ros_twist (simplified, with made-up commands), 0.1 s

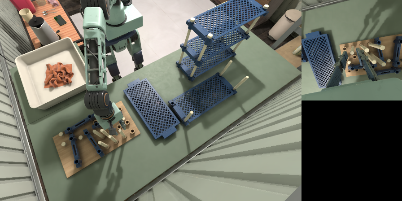R 657 -316 986, 17 2 -99, 8 -100 0, 35. Base. Camera 888 -284 1738, -34 23 -91, 53 84 1

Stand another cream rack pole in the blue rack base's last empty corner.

twist: {linear: {x: -0.005, y: 0.005, z: -0.110}, angular: {x: 0.00, y: 0.00, z: 0.00}}
gripper: {position: 0.035}
cmd_vel: {linear: {x: 0.000, y: 0.000}, angular: {z: 0.00}}
